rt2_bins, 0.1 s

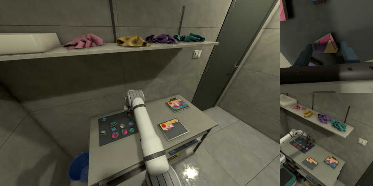R 733 -70 28, 0 0 -100, 30 96 0, 64. Base. Camera 6 115 824, 76 -32 -56, -39 -92 0

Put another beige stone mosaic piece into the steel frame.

0 128 128 128 128 128 128 106 128 128 128
